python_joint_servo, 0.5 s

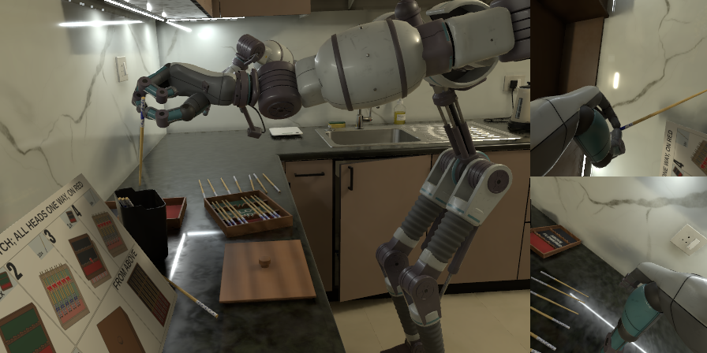R joints 74 65 -40 121 -124 82 -135, 676 -332 1067, 0 0 -100, 100 0 0, 119, tips 21 -14 152, 30 130 154, 6 130 154. L joints 132 73 -120 95 -35 -29 83, 894 568 1190, 82 48 -32, -57 57 -59, 0, tips 24 -48 133, 27 -68 135, 9 -55 82. Torso joints 470. Base. Camera 814 1361 1284, -16 -95 -28, -98 18 -4
right.servo_j([1.291, 1.143, -0.700, 2.110, -2.163, 1.434, -2.363])
right.gripper.move(0.119)
right.move_thumb(0.021, -0.014, 0.152)
right.move_index(0.030, 0.130, 0.154)
right.move_middle(0.006, 0.130, 0.154)
left.servo_j([2.305, 1.275, -2.100, 1.665, -0.608, -0.514, 1.443])
left.gripper.move(0.000)
left.move_thumb(0.024, -0.048, 0.133)
left.move_index(0.027, -0.068, 0.135)
left.move_middle(0.009, -0.055, 0.082)
torso.move(0.470)
base.move(0.000, 0.000, 0.000)

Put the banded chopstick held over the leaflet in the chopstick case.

right.move_middle(0.006, 0.130, 0.155)
left.servo_j([2.323, 1.287, -2.099, 1.689, -0.556, -0.512, 1.418])
left.move_thumb(0.024, -0.050, 0.131)
left.move_index(0.027, -0.065, 0.134)
